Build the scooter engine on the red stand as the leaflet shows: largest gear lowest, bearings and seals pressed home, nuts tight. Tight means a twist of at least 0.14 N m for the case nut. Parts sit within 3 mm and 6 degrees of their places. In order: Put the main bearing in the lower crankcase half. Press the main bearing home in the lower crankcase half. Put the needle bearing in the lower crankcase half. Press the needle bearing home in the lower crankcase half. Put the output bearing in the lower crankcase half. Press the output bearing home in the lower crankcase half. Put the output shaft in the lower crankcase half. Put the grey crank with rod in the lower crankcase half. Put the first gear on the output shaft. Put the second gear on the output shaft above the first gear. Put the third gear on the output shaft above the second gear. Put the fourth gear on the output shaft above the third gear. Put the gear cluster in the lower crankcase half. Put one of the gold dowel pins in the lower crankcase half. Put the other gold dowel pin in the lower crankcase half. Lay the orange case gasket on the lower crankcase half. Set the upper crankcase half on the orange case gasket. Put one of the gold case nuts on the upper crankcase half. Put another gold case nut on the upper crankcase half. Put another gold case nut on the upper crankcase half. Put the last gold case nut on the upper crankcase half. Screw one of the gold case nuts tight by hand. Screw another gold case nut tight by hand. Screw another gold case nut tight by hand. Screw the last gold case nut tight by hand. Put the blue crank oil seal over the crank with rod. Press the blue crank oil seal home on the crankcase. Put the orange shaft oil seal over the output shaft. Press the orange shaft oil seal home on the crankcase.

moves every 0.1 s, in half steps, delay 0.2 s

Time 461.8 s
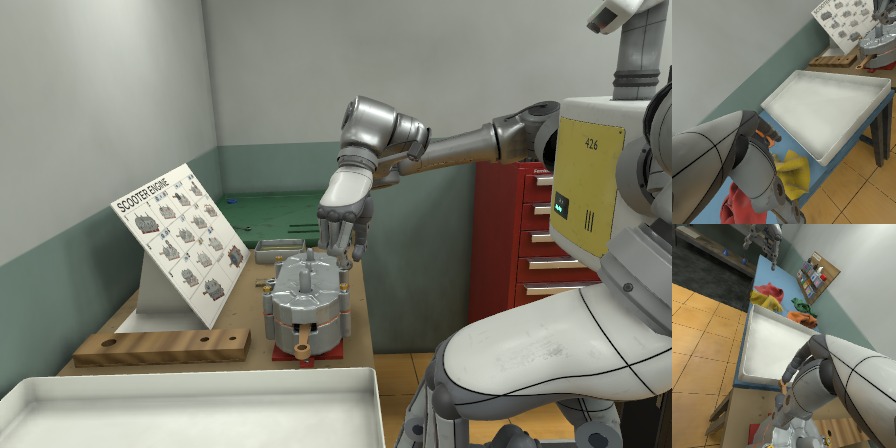C517 R506564422500600500455500411009t517533622i518569624m506547580r489544571e525546527 L524555307500600500596500473073t509510633i517388634m507453581r489456571e635503306

Le492534493
Le490538494
Le494542495
Le491548495
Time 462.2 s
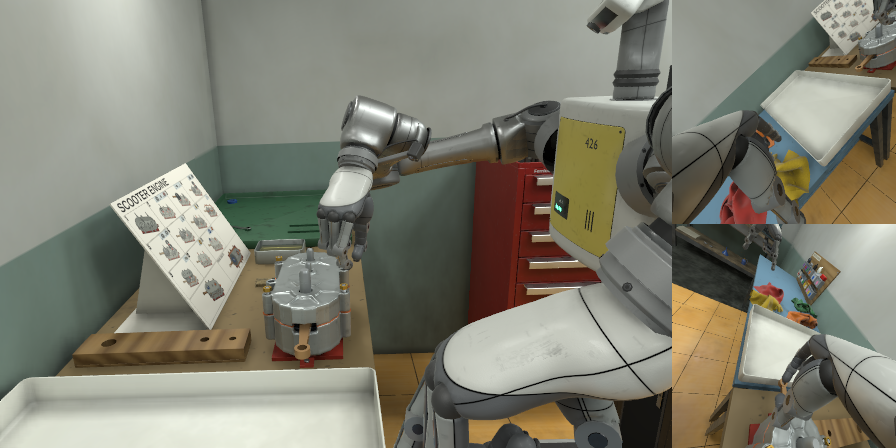C517 R506564422500600500455500411009t517533622i518569624m506547580r489544571e525546527 L524555307500600500596500473073t509510633i517388634m507453581r489456571e635510305

Le488546495
Re500504497 Le486552498
Le487546499
hold
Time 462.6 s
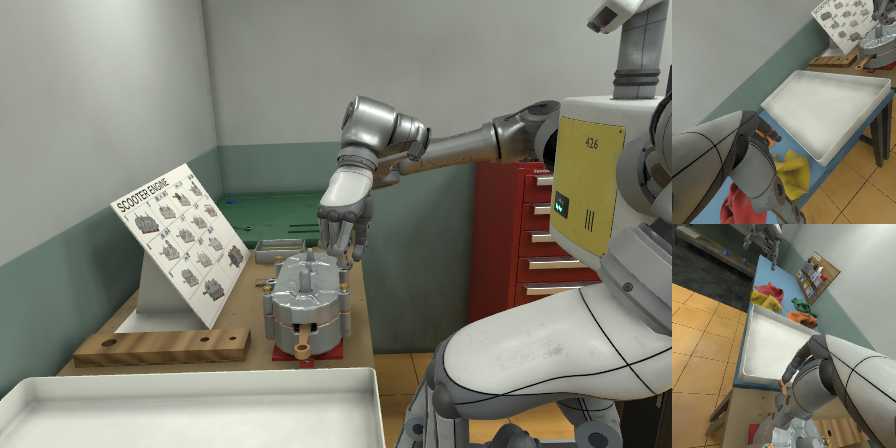C517 R506564422500600500455500411009t517533622i518569624m506547580r489544571e525546527 L524555307500600500596500473073t509510633i517388634m507453581r489456571e633523304

hold
hold
hold
hold
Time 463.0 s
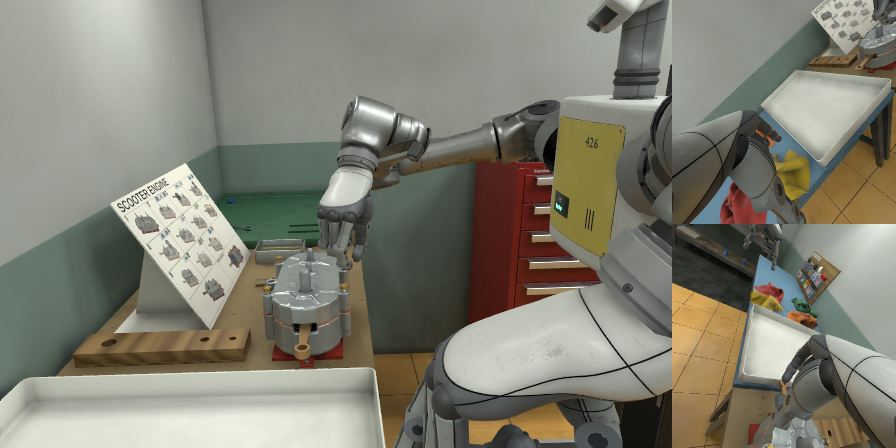C517 R506564422500600500455500411009t517533622i518569624m506547580r489544571e526546527 L524555307500600500596500473073t509510633i517388634m507453581r489456571e633526304

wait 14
R496498510500494500500 L494496522t501493501i500508501e491480498
R491498519500488500500 L486496543t502490501i500511501e493458496
R484498528500480500500 L476496567t502488501i500512501e486434498
R480498535500474500500 L472496581t502489500i500510499e479418500
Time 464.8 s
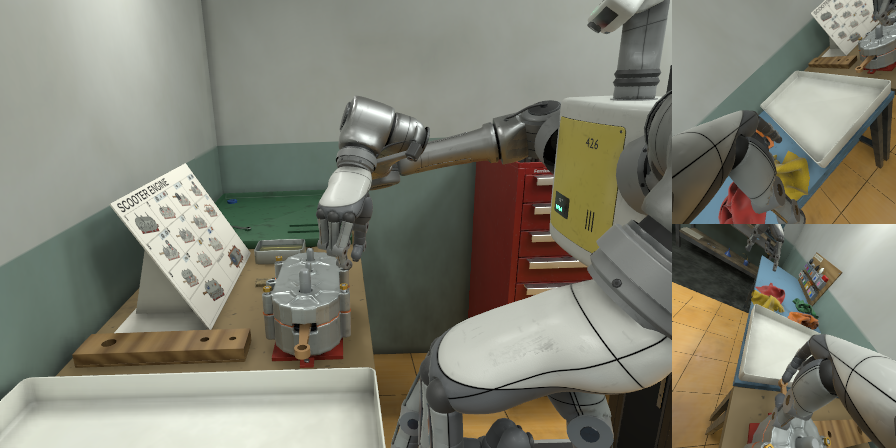C517 R505564423500600500458500409009t517533622i518569624m506547580r489544571e526546528 L523555310500600500596500473066t509506633i517394635m507453581r489456571e632525304

R473498543500470500500 L468498594t502490497i500510496e463418503
R472498547500466500500 L465500605500502500500t502490493i499510492e451424505
R471496549500464500500 L464498609t503490490i500509490e441432507
R471498546500464500500 L465498610502502501500t502490492i500509493
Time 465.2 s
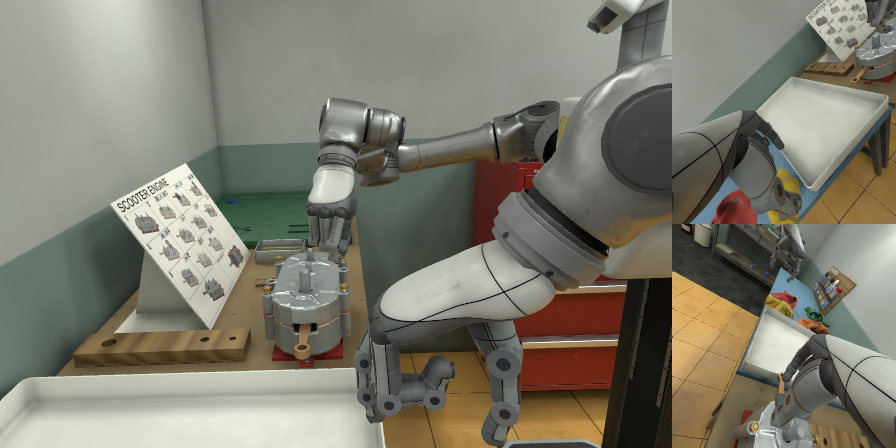C517 R500564431500600500476500403009t517533622i518569624m506547580r489544571e526545534 L516555327501600499596499473043t512491632i517409633m507453581r489456571e628510304

R472498544500464500500 L468498610t502491495i501509496
R475500541500464500500 L469498611t501492498i501510499
R476502540500462500500 L472496611i501510500
R476502540500462500500 L475496614502502501500t501497500i501505500
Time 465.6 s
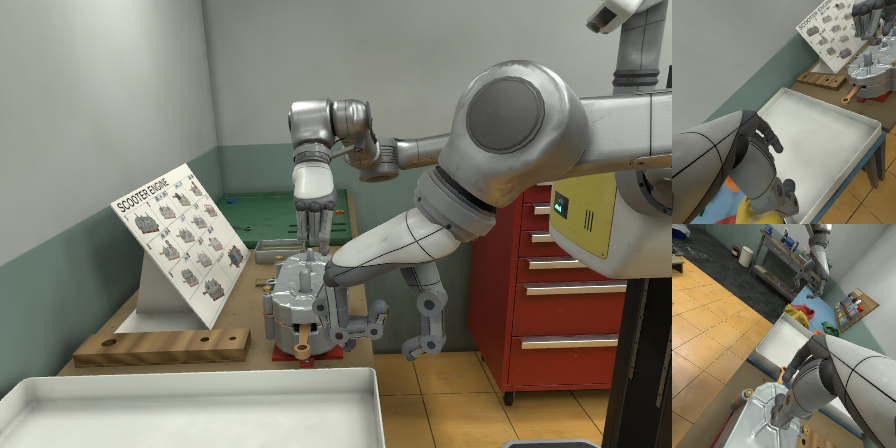C517 R493564441500600500506500400009t517533622i518569624m506547580r489544571e527543539 L508555353501600499596499472022t515477622i517423624m507453581r489456571e611495306

R476502540500464500500 L477496612t501497500i501504500
R477504541500464500500 L479498612i500503500
R476508543500464500500 L484498613502502501500t501496500e414462541
R473510543500466500500 L488498614t501495500e413462549
